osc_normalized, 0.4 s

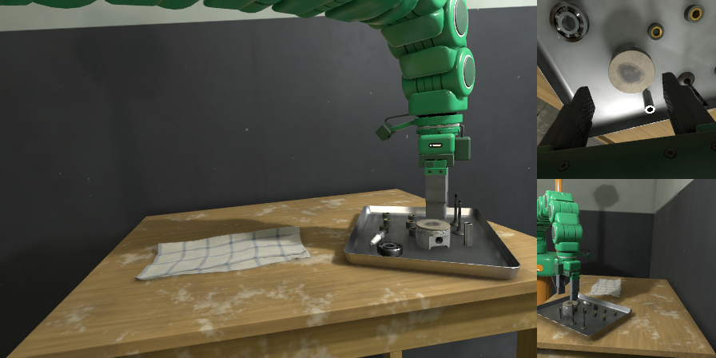R 754 482 830, 0 -1 -100, 62 79 0, 72. Camera 415 1 985, 10 98 -16, 99 -12 -8

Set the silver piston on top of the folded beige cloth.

[-0.005, 0.045, 0.001, -0.002, 0.006, -0.145, -0.54]
